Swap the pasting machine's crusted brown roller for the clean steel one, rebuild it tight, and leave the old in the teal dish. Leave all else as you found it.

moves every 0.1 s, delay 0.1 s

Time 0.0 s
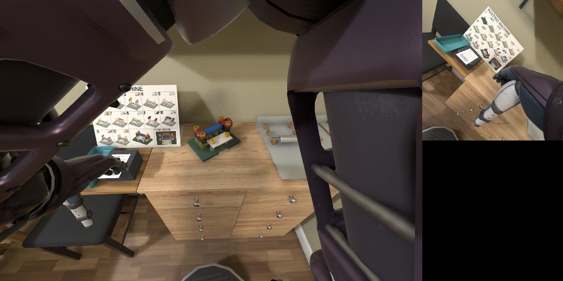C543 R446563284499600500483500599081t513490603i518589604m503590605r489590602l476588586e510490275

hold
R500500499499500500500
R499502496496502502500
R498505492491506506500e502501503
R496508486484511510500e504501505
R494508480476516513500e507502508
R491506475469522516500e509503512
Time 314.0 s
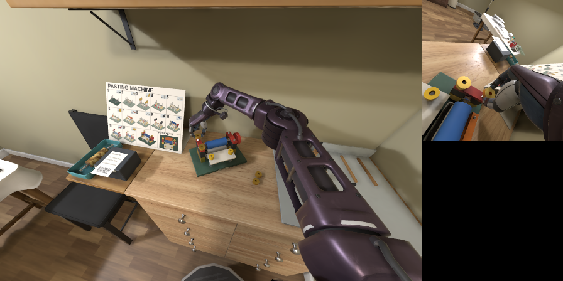C543 R483600368500600499402500481011t514523604i514555605m506538552r492536547l482535543e540554320

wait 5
R499499498
hold
R500499498
hold
hold
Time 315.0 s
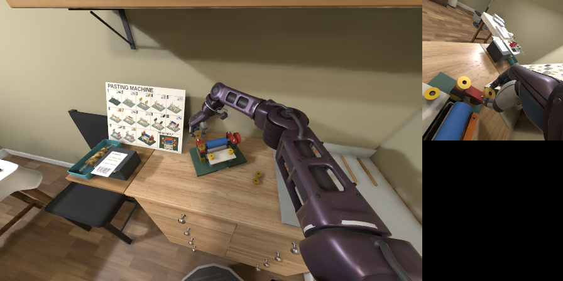C543 R483600368500600500402500481011t514523604i514555605m506538552r492536547l482535543e541554320

hold
R499500498
R499502498501499500500
R500504498
R500504499
R499504499
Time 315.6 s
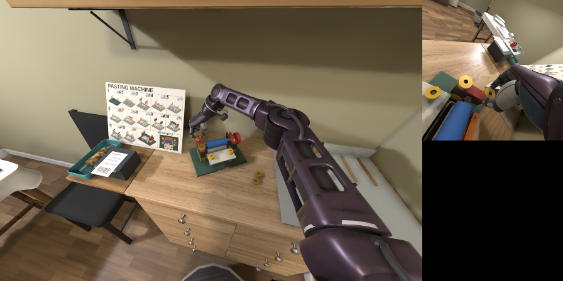C543 R483602368500600500402500480011t514523604i514555605m506538552r492536547l482535543e541554320

R499505499
R499499499
hold
hold
Rt500519494
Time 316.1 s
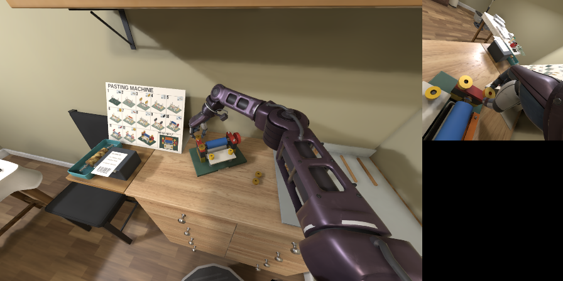C543 R483602368500600500402500480011t514523604i514555605m506538552r492536547l482535543e541554320

hold
hold
R499498500
R499497500
R499496499
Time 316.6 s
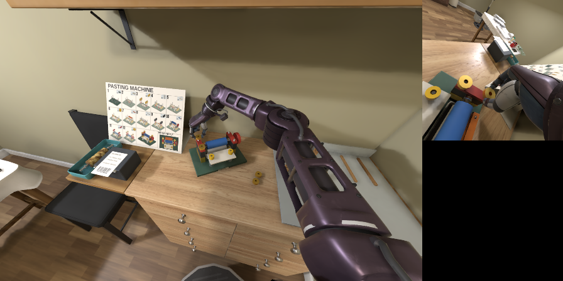C543 R483601368500600500402500480011t513523604i514555605m506538552r492536547l482535543e541554320

R499496498
hold
hold
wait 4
R499500499t503520493
R499501499
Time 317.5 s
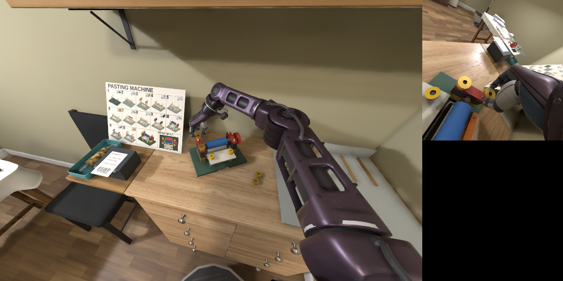C543 R483600368500600500402500480011t513523604i514555605m506538552r492536547l482535543e541554320

R499503499500501500500
R499504498
R500504498
R500504499
hold
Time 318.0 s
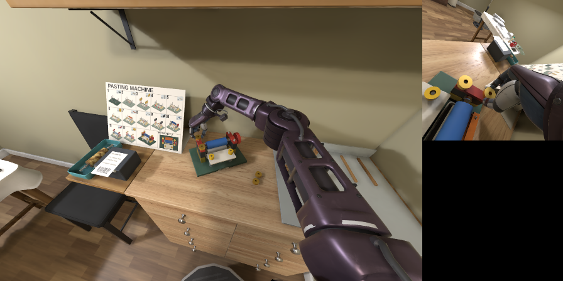C543 R483602368500600500402500481011t514523604i514555605m506538552r492536547l482535543e541555320

hold
hold
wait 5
R500499498
R500499497501503500500
R500499498501519499500
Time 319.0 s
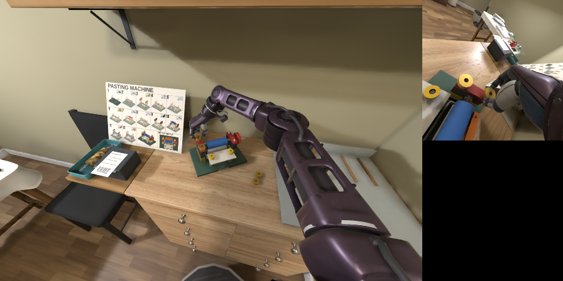C543 R483603368500600500402500481011t513524604i514555605m506538552r492536547l482535543e542555320

R501499498500538499500
R501499498500547501500e534475493
R500499497500549501500t504518494
R500499497500545501500
R499499497500541501500
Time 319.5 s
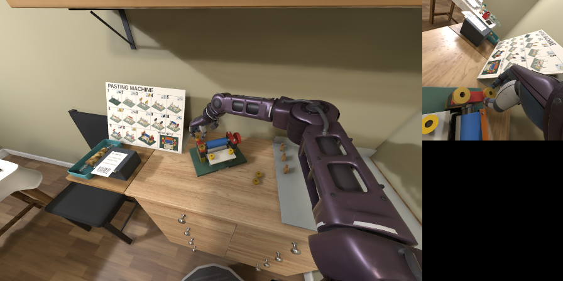C543 R483603368501600501408501538010t513524604i514556605m506538552r492536547l482535543e553546318

R499498497500536501500e490472496
R499496497500523501500
R499495497
hold
hold
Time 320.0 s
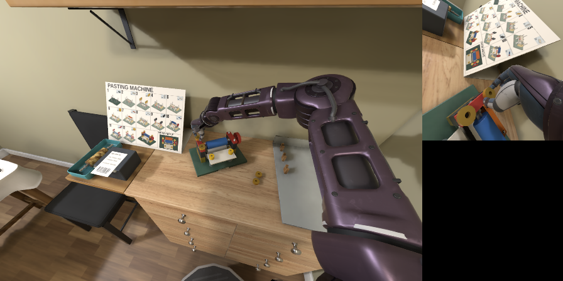C543 R483603368500600500436499577010t513524604i514556605m506538552r492536547l482535543e551535316

hold
R499497497t502512497i501485496
R499499498t501504499i500495499
Rt500499500i500501500
R499499498t500497500i501503500
Rt500493500i501504500
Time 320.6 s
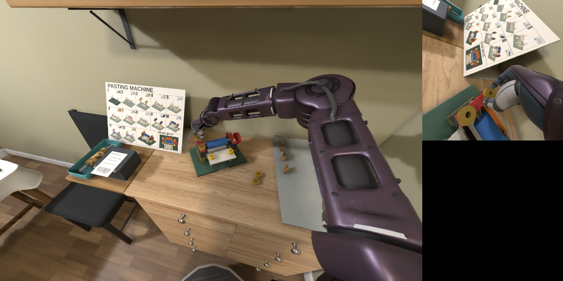C543 R483603368500600501436499577012t513524604i513558606m506538552r492536547l482535543e551535316

Rt500490500i500508499m500499504r500500501l501498502
Ri499505500m500499505r500498505l500498505
Rm500500505r500499504l500499503
Rm500500505r500499505l500500502
Rm500500505r500499504l500500501
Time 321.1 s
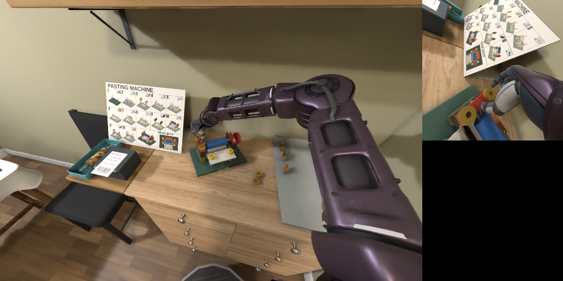C543 R483603368500600501436499577025t513514604i513566605m506537557r492535551l482533546e551535316

hold
Rl500500501
Rr500500501l500500501
Rl501500501
Rl501500502
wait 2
R491501503500500499500
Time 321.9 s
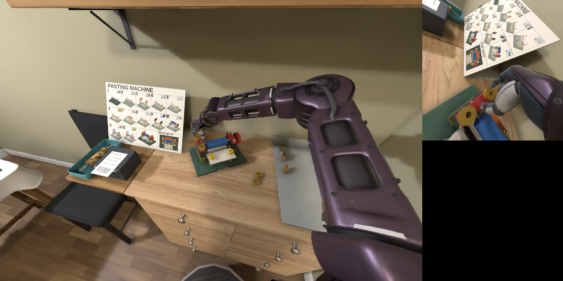C543 R483603368500600501436499577026t513513604i513566606m506537562r492534555l482533550e551535316

R482502507
R480502509
R484500509
R490499511t499505501
R494499514t498508501
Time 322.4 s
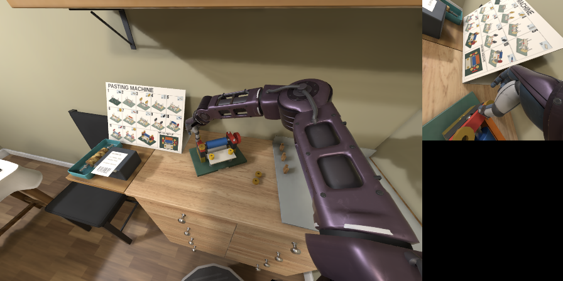C543 R476603372501600500436500577033t515506604i513566606m506537562r492534555l482533550e544537318

R500500515t496511500
R507500513t492511500
R513501508t490507499
R516501502t489502499
R515500495t492497500
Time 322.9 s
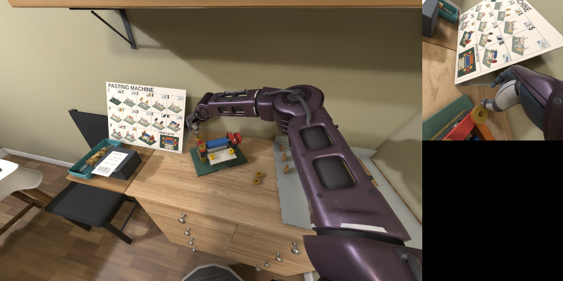C543 R478603377501600500436500577017t514522604i513566606m506537562r492534555l482533550e543541319

R513500490t495493500
R507499486t498492500e511490496
R501500484t501493500e506490497
R495500486t502495501e501492498
R491500489t504496501
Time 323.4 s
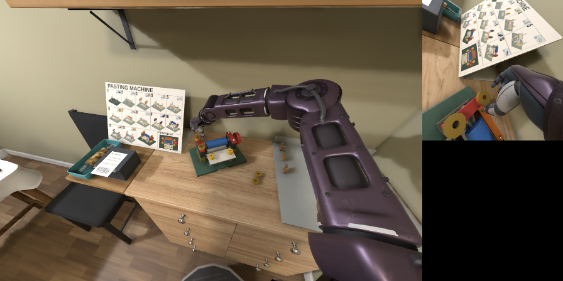C543 R482603372501600501436500577025t506514604i513566606m506537562r492534555l482533550e548537317

R487499495t505499501
R485499500t505501500
R486499506t506504500
R488499510t506508500
R493500513t503511500
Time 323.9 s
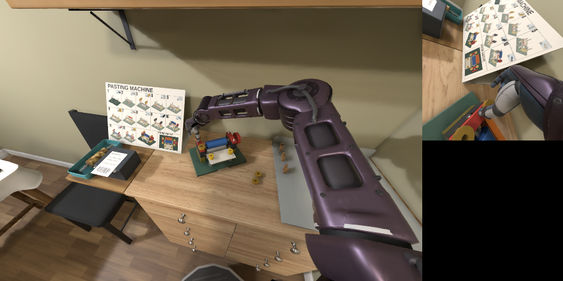C543 R476603372501600500436500577036t514503605i513566606m506537562r492534555l482533550e544537318

R499500514t499514499
R507500513t496513499
R512500509t493509499
R515501503t491503500
R516501496t491498500
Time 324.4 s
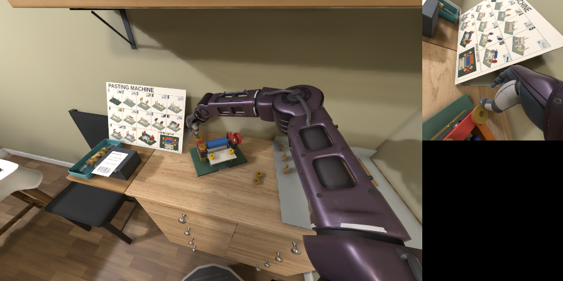C543 R478603377501600500436500577017t518522603i513566606m506537562r492534555l482533550e543541319

R513501490t492494501e513493497
R509501486t495489502e511490496
R502501484t499487502
R497500485t502487501
R491500488t505490501
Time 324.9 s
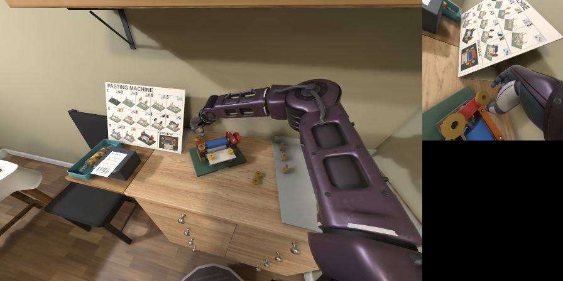C543 R482604372501600501436500577023t506516604i513566606m506537562r492534555l482533550e548537317

R486499493500501500500t507494501
R485500500t505498500
R486500506t504501500
R491500511t502504500
R494499513t501508500
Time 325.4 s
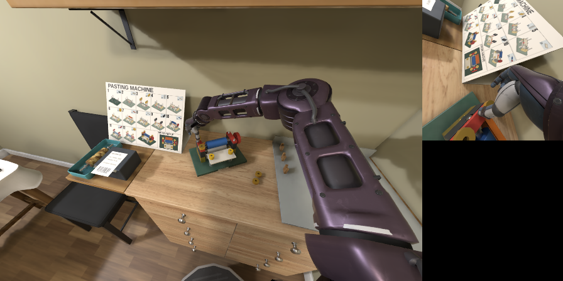C543 R476604372501600500437500578036t514503604i513566606m506537562r492534555l482533550e544537318

R500499514t498511500
R506500513t495513500
R512501509t492512500
R516501503t490507500
R517501496t488501500
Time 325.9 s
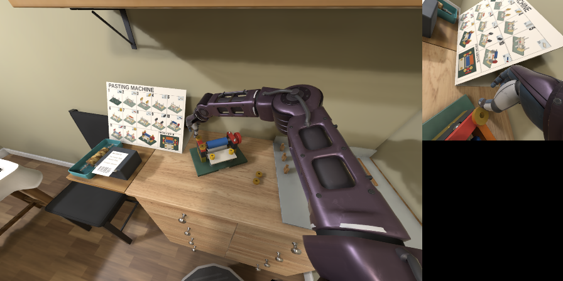C543 R478603377500600500437500578019t519520604i513566606m506537562r492534555l482533550e543540319

R515501490t490495500e514492497
R510501485t493490500
R503501483t497487501
R496500485t501488501
R491500489t504492501
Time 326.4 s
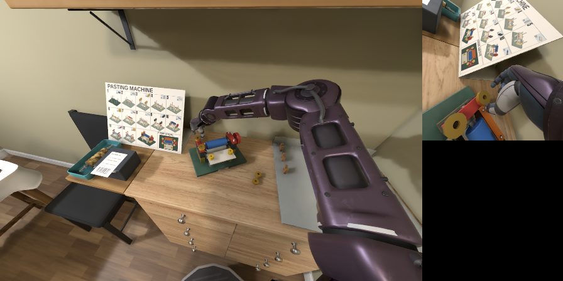C543 R482604372500600501437500578024t505515604i513566606m506537562r492534555l482533550e548537317

R487500495t505496501
R485499500t505499500
R486499506t505502500
R489499510t504505500
R494500513t503510500
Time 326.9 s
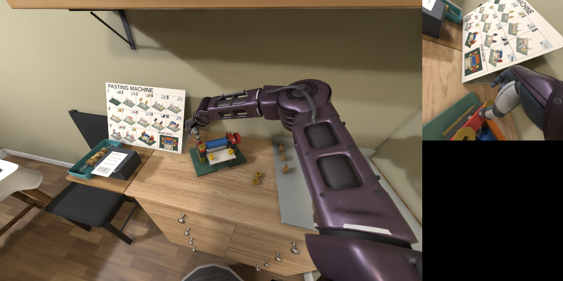C543 R476604372501600500437500578036t513502604i513566606m506537562r492534555l482533550e544538318

R500500514t500513500
R507500513t496514500
R512500509t492511500
R516501503t491506500
R517501496t490500500e514495497
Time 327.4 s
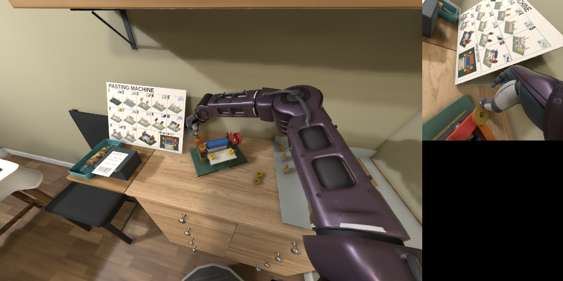C543 R478604377500600500437500578018t518521604i513566606m506537562r492534555l482533550e543541319

R514501490t491494500e513493497
R510501485t493489501e512490496
R507501479t497486502e512490496
R504500476t501487502e514493496
R501499483t504490501
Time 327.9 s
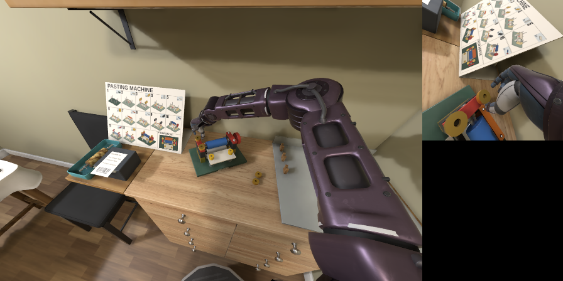C543 R483604371500600501437500578023t506516604i513566606m506537562r492534555l482533550e548537317

R500500493t505498500
Rt504502500
hold
hold
hold
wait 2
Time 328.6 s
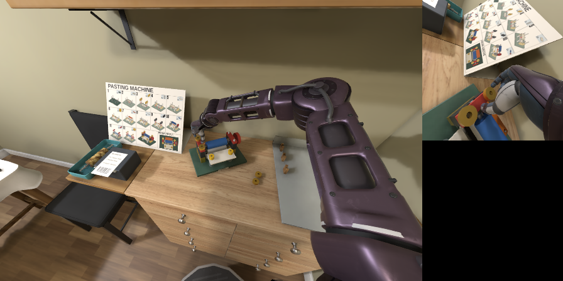C543 R483604368501600501437500578026t512513605i513566606m506537562r492534555l482533550e551536317

R491499499
R484499500499500500500
R481499505
R484500511500500500500
R489500513
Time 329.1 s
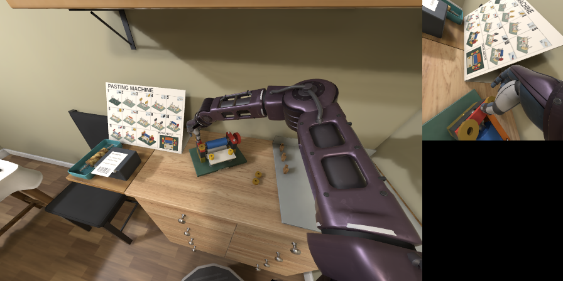C543 R478604370501600499437501578027t513511605i513566606m506537562r492534555l482533550e547537318

R494500514
R499500514t497507500
R504500514t495508499
R510500511t492508499
R514500507t489505499
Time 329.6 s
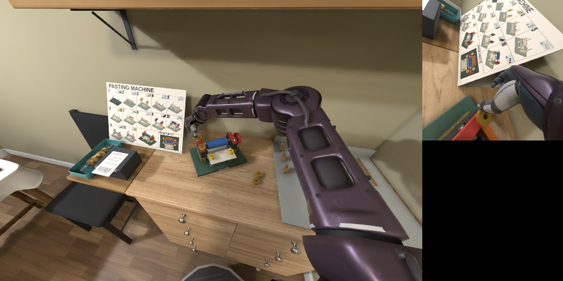C543 R476604376500600500437500578024t520515604i513566606m506537562r492534555l482533550e543541319

R516501499t489500500
R515501493t491495500
R513500487t496494500e515491496
R512499483t500493501
R506498480t503495501
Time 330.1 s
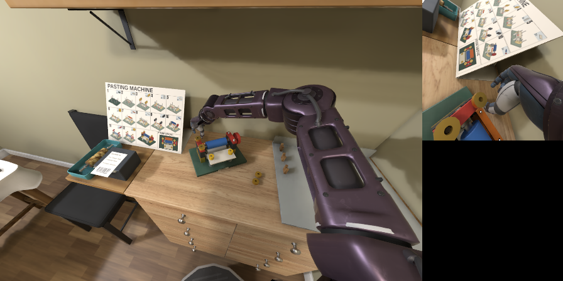C543 R482604374500600500437500578022t507516604i513566606m506537562r492534555l482533550e547540318

R500499480t505498501
R497500487
hold
hold
hold
R499499498
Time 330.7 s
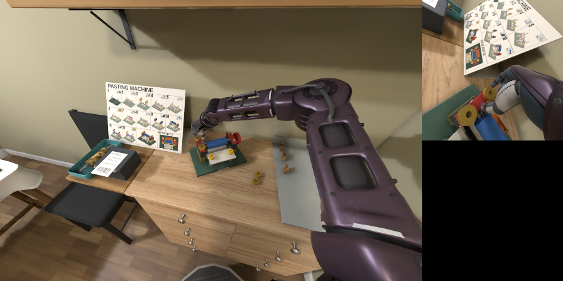C543 R483604368500600500437500578025t512513605i513566606m506537562r492534555l482533550e551537317

hold
hold
hold
R490500497
R481500496
R476500501
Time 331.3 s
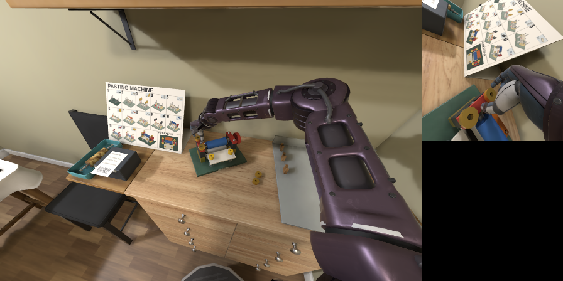C543 R481604368500600500437500578025t512513605i513566606m506537562r492534555l482533550e550537317

R479500509
R486500516
R494500520
R503499518
R511499512501500500500e503502500
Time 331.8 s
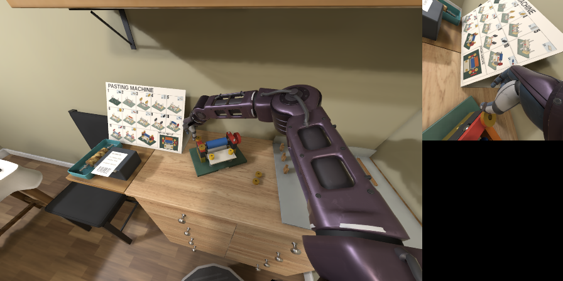C543 R474604374500600499437501578025t515514605i513566606m506537562r492534555l482533550e542541319

R515500506
R517500502t493498500
R518501496t490495500
R517501491t488491500
R514501487t485485500
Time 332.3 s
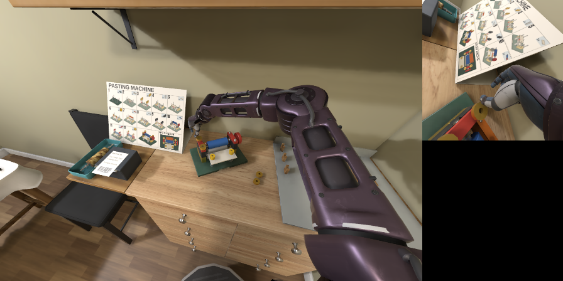C543 R480604376500600500437500578012t521527603i513566606m506537562r492534555l482533550e546541318

R511502484t484478501
R505503484t484472502
R501504486t485465503
R496503491t488459503
R494503495t492454502
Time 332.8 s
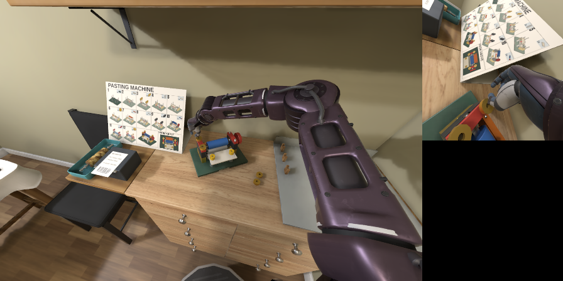C543 R479603371500600501437499577004t509535599i513566606m506537562r492534555l482533550e549538317

R495504500t495452500
R497504504t500455499
R502505507t503459498
R507505509t506465498
R513506510t506472497
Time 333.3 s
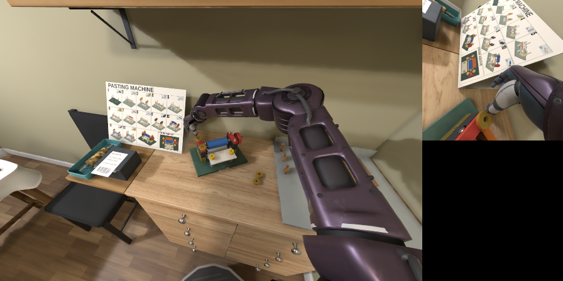C543 R475603375500600501436500577023t505515605i513566606m506537562r492534555l482533550e543540318

R517506509t505477497e504506501
R523507502t502481497e513501499
R527507494t497484497e521497497
R526507485t492485498e525493495
R522506478t488483499
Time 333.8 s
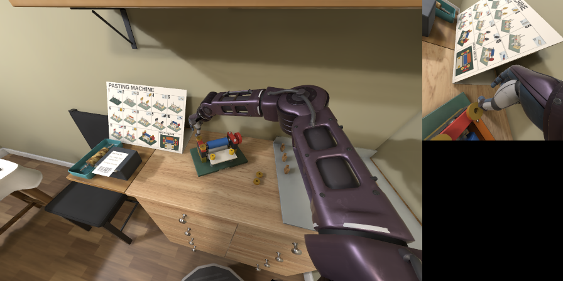C543 R481603377500600500437500578016t525523602i513566606m506537562r492534555l482533550e546541318

R514505474t488477501
R507504474t486471504
R505502478t486466506
Rt489463507
hold
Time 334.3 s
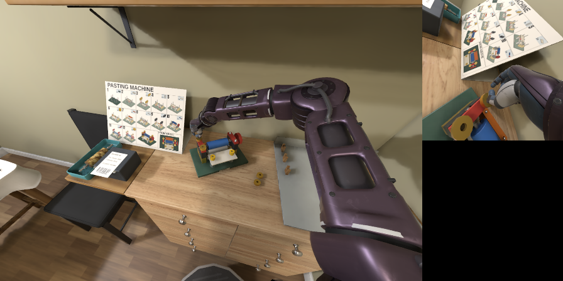C543 R483603368500600501437499578007t512531597i513566606m506537562r492534555l482533550e551536315

Rt498478503
Rt504501503
Rt506507503
Rt504508502
R498497498
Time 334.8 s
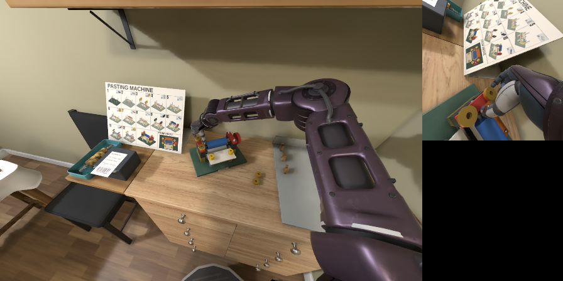C543 R483605368500600500437500578029t511509604i513566606m506537562r492534555l482533550e551537316

R496498499t502504500
hold
Rt501501500
hold
hold
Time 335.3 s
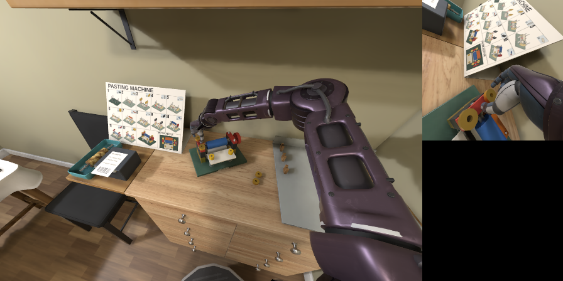C543 R482604368500600500437500578025t513514604i513566606m506537562r492534555l482533550e550537317

hold
hold
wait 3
R501500498
R502500498
hold
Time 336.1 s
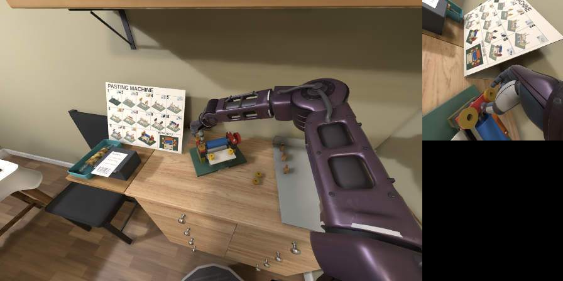C543 R483604368500600500437500578025t513514605i513566606m506537562r492534555l482533550e550537317

hold
hold
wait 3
R500499499500484500500t500503500i500497500
R500499499500469500500
R500500500500460500500t500506499i500493499
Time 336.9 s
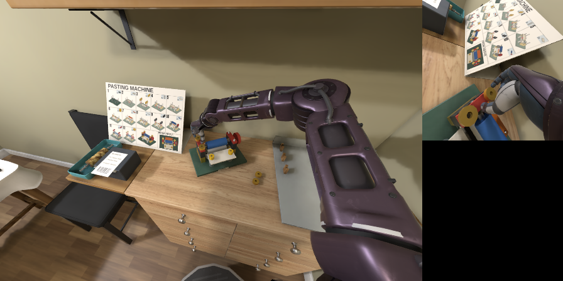C543 R483604368501600500432500573024t513514605i513565606m506537562r492534555l482533550e552538317

R500500500501459500500t500501500i500499500
R499500499501457500500
R499499499501457500500
R499500498500458500500
R499500499500459500500
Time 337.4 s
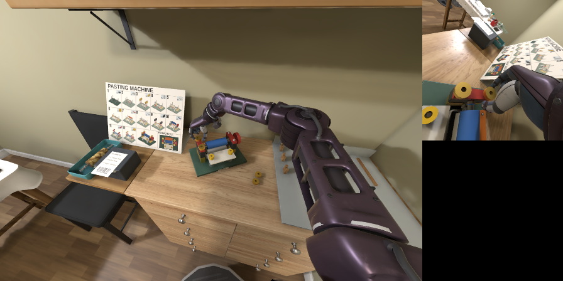C543 R483604368501600500401501511020t513517604i513562606m506537562r492534555l482533550e550554319

R499500498501472500500
R499499498501487500500
hold
hold
hold
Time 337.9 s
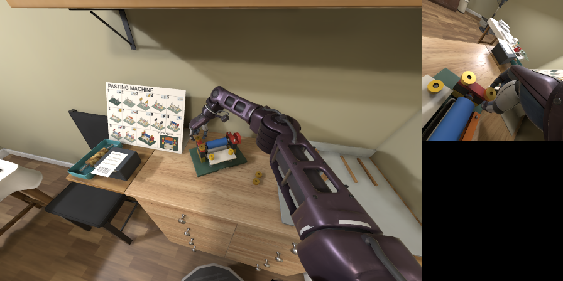C543 R483604368499600500404500471021t513517604i513562606m506537562r492534555l482533550e538558320

Rt500510500i500488500
Rt500512500
Rt500503500i500496499
Rt500505498i501493497m500499499r500500499l500500499
Rt501512496i502486495m500500497r500500497l500500498
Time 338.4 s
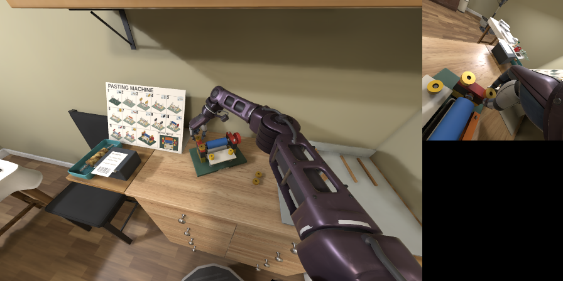C543 R483604368500600500404500472012t513523605i512557606m506537562r492534555l482533550e538558320

Rt502515495i503483494
Rt501514495m500500497l500500498
Rt501516495i503481494m500500497r500500498l501500498
Rr500500498
Rm500500497r500500498l500500498
Rr500500498l500500498
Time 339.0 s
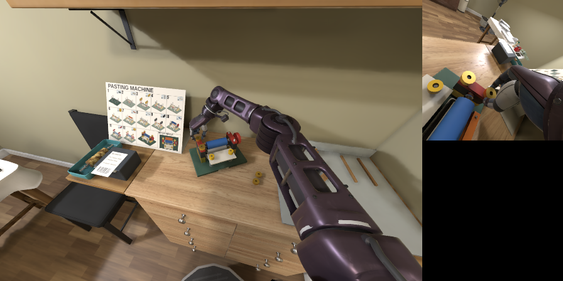C543 R483604368500600500404500472010t513524604i512556605m506537557r492534551l483533546e538558320

R500499499500501500500
R500499499500510500500m500500498r499500498l500501498e514493500
R500498499500520500500
R500498499500526500500
R500498499500527500500t503516495i503482494m500501499r500501499l500501499
R500498500500527501500
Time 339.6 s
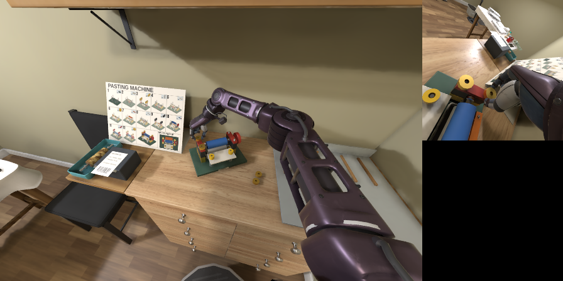C543 R483604368500600500400500493010t510524604i513556605m506537553r491533548l482534543e546555320

R500498500500527501500t507516495r500501499
R500498500500522501500
R499500499500497500500t511516495r500501500
hold
hold
